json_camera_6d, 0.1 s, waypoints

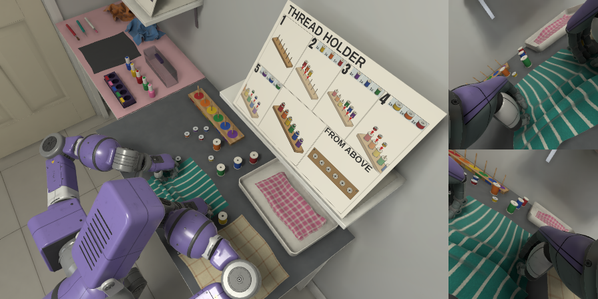R -95 225 1139, 3 54 84, 86 -45 26, 12, tips 16 37 121, 21 62 123, 4 66 124, -13 66 121. L -203 102 1222, 3 54 84, -86 45 -26, 12, tips 16 -36 122, 21 -61 124, 4 -65 125, -13 -63 122. Base. Camera 1081, 0 -56 -83
{"right": {"position": [-0.095, 0.225, 1.139], "rotation": [-0.516, -0.712, 0.476, 0.856, -0.445, 0.262], "gripper": 0.012, "thumb": [0.016, 0.037, 0.121], "index": [0.021, 0.062, 0.123], "middle": [0.004, 0.066, 0.124], "ring": [-0.013, 0.066, 0.121]}, "left": {"position": [-0.203, 0.102, 1.222], "rotation": [0.514, 0.710, -0.481, -0.857, 0.447, -0.257], "gripper": 0.012, "thumb": [0.016, -0.036, 0.122], "index": [0.021, -0.061, 0.124], "middle": [0.004, -0.065, 0.125], "ring": [-0.013, -0.063, 0.122]}, "base": [0.000, 0.000, 0.000]}

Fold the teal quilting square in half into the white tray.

{"right": {"position": [-0.092, 0.224, 1.140], "rotation": [-0.514, -0.711, 0.479, 0.857, -0.449, 0.253], "gripper": 0.000, "thumb": [0.016, 0.046, 0.119], "index": [0.021, 0.055, 0.122], "middle": [0.004, 0.061, 0.124], "ring": [-0.013, 0.060, 0.122]}, "left": {"position": [-0.200, 0.101, 1.224], "rotation": [0.515, 0.710, -0.480, -0.857, 0.449, -0.255], "gripper": 0.000, "thumb": [0.016, -0.043, 0.121], "index": [0.021, -0.055, 0.123], "middle": [0.004, -0.060, 0.123], "ring": [-0.013, -0.058, 0.122]}, "base": [0.000, 0.000, 0.000]}
